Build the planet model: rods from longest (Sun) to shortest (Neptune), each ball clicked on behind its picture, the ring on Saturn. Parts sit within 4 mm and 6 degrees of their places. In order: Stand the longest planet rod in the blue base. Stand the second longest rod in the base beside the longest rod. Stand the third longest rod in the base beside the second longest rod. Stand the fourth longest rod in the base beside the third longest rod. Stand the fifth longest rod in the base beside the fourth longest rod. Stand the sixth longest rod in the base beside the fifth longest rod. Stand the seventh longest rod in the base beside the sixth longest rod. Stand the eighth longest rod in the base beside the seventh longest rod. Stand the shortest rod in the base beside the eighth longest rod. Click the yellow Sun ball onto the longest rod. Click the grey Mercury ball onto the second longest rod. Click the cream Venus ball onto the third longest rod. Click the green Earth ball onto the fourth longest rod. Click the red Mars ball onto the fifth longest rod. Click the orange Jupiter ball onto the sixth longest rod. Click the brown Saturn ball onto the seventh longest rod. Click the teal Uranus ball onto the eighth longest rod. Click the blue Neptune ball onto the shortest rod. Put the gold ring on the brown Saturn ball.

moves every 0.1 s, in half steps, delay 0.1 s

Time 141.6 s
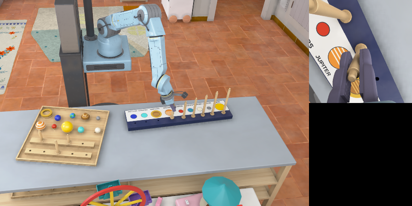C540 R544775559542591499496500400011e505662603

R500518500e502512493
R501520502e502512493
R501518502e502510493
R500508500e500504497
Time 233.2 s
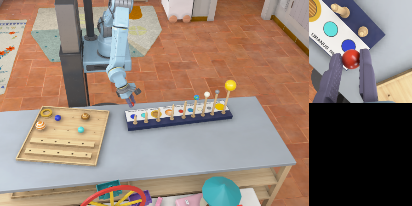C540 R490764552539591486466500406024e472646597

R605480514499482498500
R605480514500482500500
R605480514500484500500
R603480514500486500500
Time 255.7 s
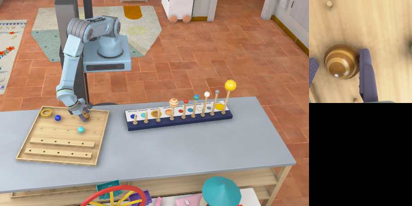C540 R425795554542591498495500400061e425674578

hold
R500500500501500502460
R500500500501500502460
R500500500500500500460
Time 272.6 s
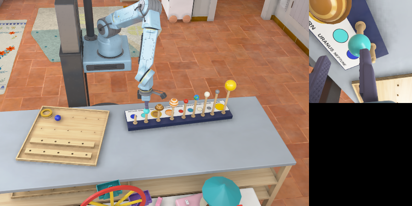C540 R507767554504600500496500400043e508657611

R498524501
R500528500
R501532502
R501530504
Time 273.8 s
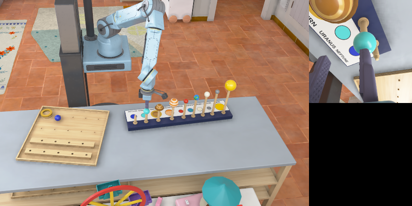C540 R507767554501600500495500400043e509658611

R482474497498500464500
R463472498498500464500
R435482496498498464500e396470461
R415496495498496467500e395486454
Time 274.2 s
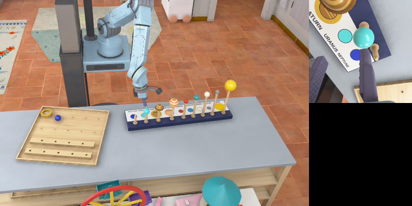C540 R502762554528596499495500400047e487648603

R404506494500490476500
R400512495501484489500
R397518498500480497500e419512465
R395516496500480500500
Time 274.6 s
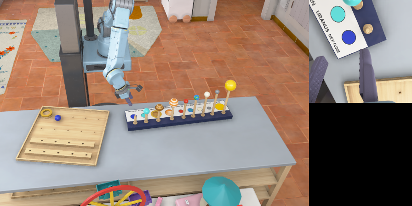C540 R484763553542591501502500400047e472648595

R395514496502482499500
R398516496500480500500
R398516496500480500500
R395516496501482502500
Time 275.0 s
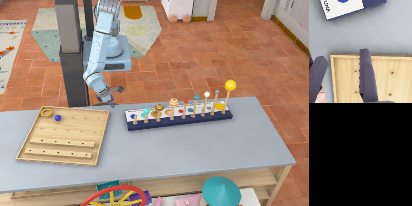C540 R458767552542591508519500402047e452653588

R397516495501482502500
R397516495500480500500
R398516496500480500500
R398516496500482500500
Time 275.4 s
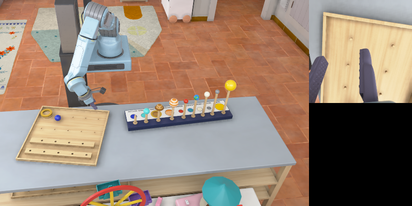C540 R438770551540590514532500405047e442657584

R395516496500482503500
R398516496500482503500
R395516496500480500500
R398516496500482500500
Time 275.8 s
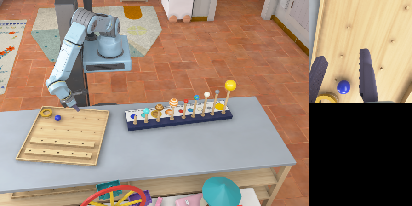C540 R416773550537591519545500411047e429665582

R407520497500482500500
R415526497500484500500
R436532500500486500500
R463536503498490501500
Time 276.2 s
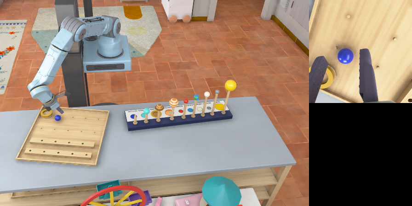C540 R393778549535590525558500418047e414677580

R486526502
R494510500500498500500
hold
hold
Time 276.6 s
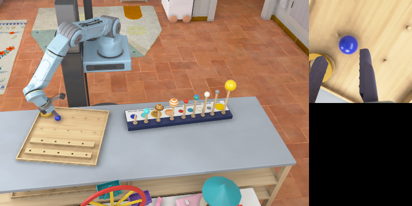C540 R389783549534591526561500421047e412680579

R509524508
R515548514
R512556514
R504546507
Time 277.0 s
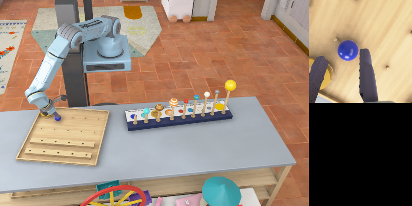C540 R391789551534590526561500421047e412684578

R498530507
R495516507
R495506504
hold
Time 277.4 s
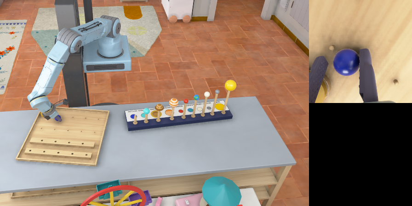C540 R391795552534590526561500421047e411687578

hold
R500498500500500500460
R500498500500500500460
R500500500500500500460
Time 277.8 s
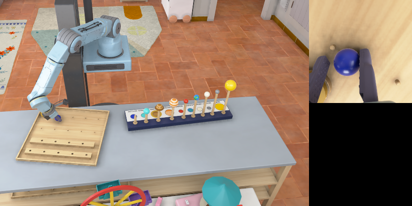C540 R391795552534590526561500421039e411687578

R500500500500500500467
hold
hold
hold
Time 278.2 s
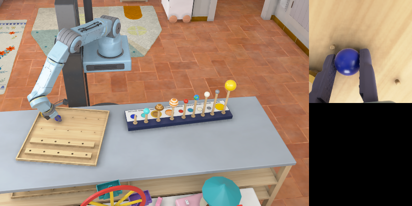C540 R391795552534590526561500421031e411687578

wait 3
R500484500
R504464499500502500500
R526450499500504500500
R553448496500508500500
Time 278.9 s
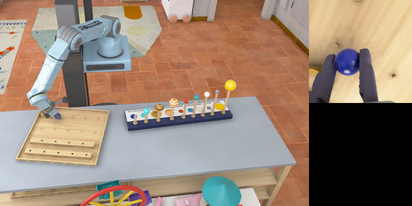C540 R393788552534591525560500420031e413681579

R578456495500512500500
R593468493500516500500e552452505
R600476492500518500500e555456505
R603478492502520499500
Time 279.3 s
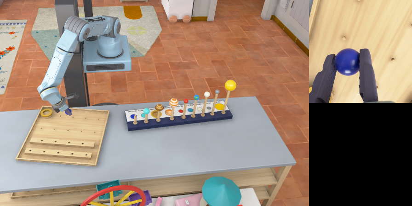C540 R409781551536591521552500414031e422672579

R603480492502524499500
R601480491500524500500
R600480492500524500500
R600480492500524500500
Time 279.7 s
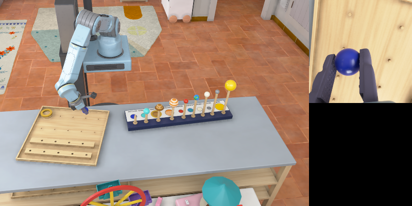C540 R434776549539591515534500406031e439663581

R601478491500526500500
R601480491499526498500
R603480492499524498500
R603478492500522500500
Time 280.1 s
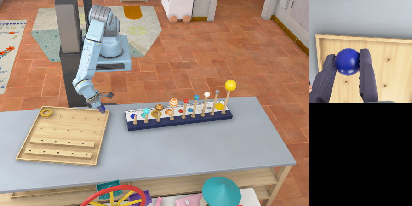C540 R454772548541591507517500401031e449658584

R603478492500522500500
R600482492499520498500
R594488492499516498500
R588496491500512500500
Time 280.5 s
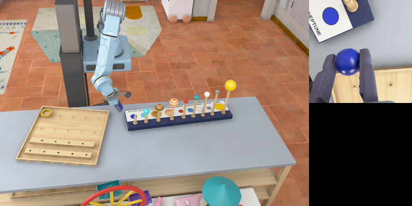C540 R478768546542591500500500400031e467653590

R570508495500508500500e537508505
R544520499500506500500
R521516500
hold
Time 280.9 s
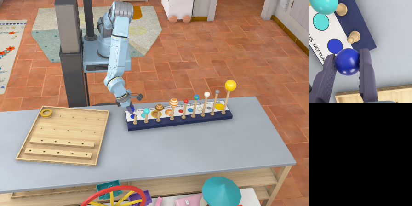C540 R489771546542591498495500400031e474655590

hold
R499500498
R502502499
R516510500
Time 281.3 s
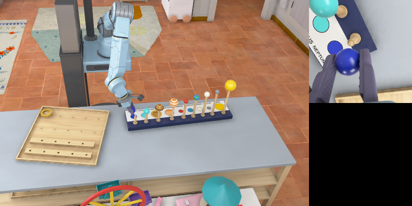C540 R489771546542591498496500400031e474656590

R527518500
R521520500
R508518501
R500518500
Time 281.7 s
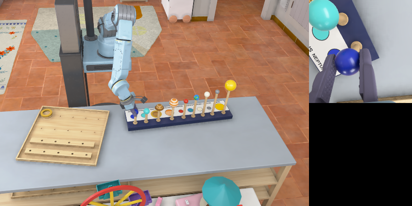C540 R493775546542591498496500400031e476659589

R500520500
R500514500
hold
hold
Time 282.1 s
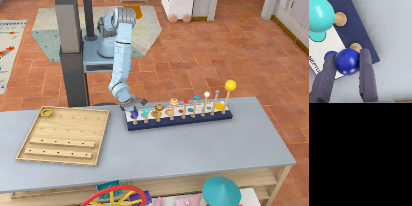C540 R493778546542591498496500400031e476661587

hold
R500500500500500500511
hold
hold
hold
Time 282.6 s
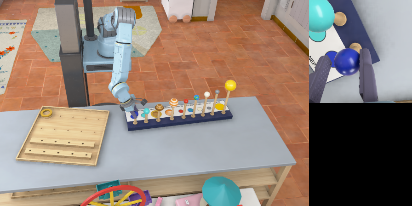C540 R493778546542591498496500400042e476661587

R500498500500500503500
R495486497502500514500
R492472497501500528500
R495466504502500536500
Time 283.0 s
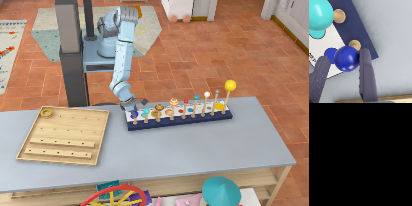C540 R492775545532595499496500400042e482659591

R499468514503500537500
R503480524502500538500
R504494531499500535500
R501510523500500521500
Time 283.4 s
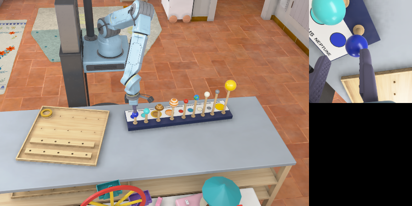C540 R492770549508600500496500400042e496657600

R499520508
R497526500
R500528500
R501530502
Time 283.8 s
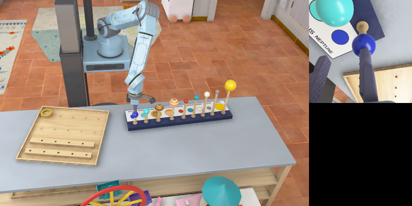C540 R492772551502600499496499400042e502660603

hold
R501512504
R501492504
R501490502
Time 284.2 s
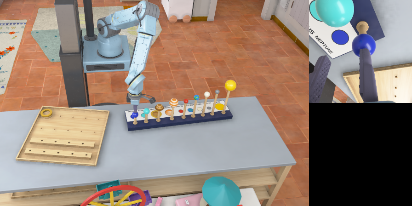C540 R492772551502600500496500400042e503659604

R500492500
hold
hold
R503492500498500486500
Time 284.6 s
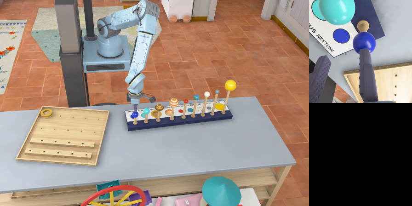C540 R492771551502600500496500400042e502659604

R500484500499500472529
R480472499498500464500
R460470500498500462500
R433480503498500464500e392474468
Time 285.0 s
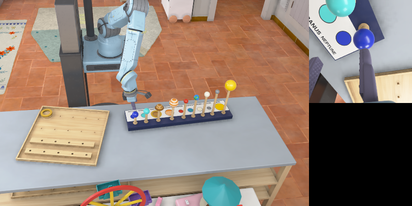C540 R489766551526597499496500400068e484650598

R409494503499500466500e388490463
R398504505499500477500e389500465
R392508504499500490500e408504474
R392512504e425508478
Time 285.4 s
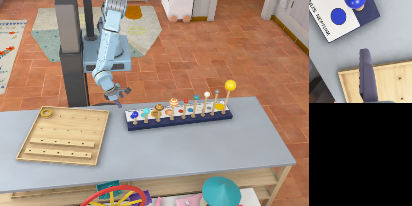C540 R470765552542591498495499400071e466649593

R389514504e430512481
R391512506e433514484
R392512504e434516486
R392512504e434518489
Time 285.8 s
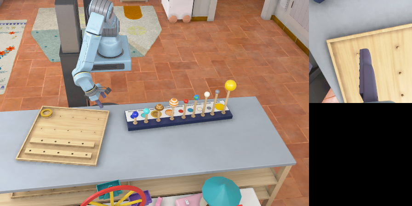C540 R446768552542591498496500400071e450651589

R392512504e433520490
R389510504e431522491
R389512504e432526493
R392512504e432528496
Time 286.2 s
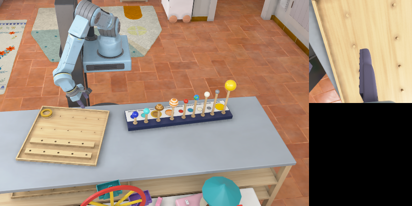C540 R419771553543590498495500400071e431657586

R391512506501500502500e431530497
R392512504
R392512504
R392512504
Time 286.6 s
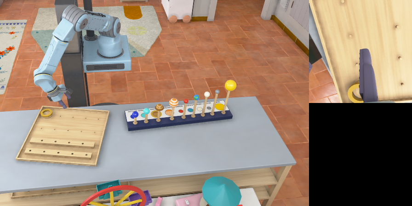C540 R395773554542591498496500400071e416664585

R394512503
R399516503
R405522504
R430530503
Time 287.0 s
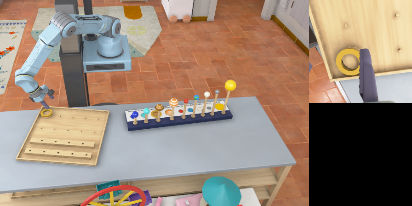C540 R373777555542591498495500400071e401675587

R462536502
R484526500
R494510500
hold
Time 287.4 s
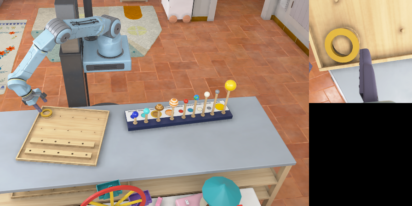C540 R367782555542591498495500400071e397680586

hold
R510524502
R518548503
R517552501
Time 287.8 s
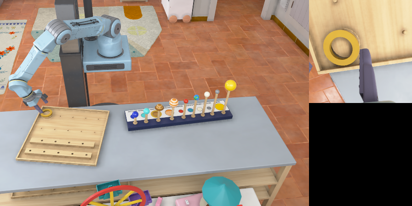C540 R369786555542591498495500400071e397681586

R508544503
R502528506
R499516508
R500506506
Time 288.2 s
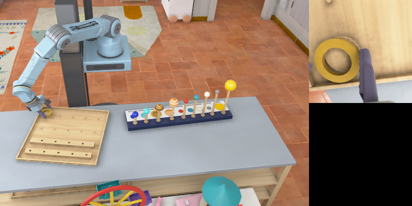C540 R370794556542591498495500400071e397687584

hold
hold
R501500502500500500460
R501500502500500500460
R501502502500500500460
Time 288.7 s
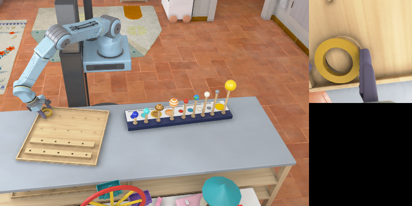C540 R370794556542591498495500400071e397687585

R500502500500500500460
R500502500500500500490
R500502500500500500490
R500502500500500500490
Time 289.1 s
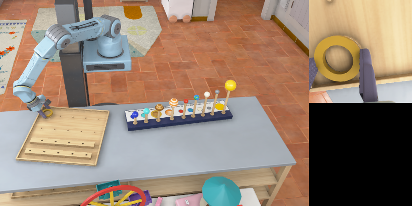C540 R371794556542591498495500400059e397687585

R500502500500500500490
hold
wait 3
R503484500
R510464499
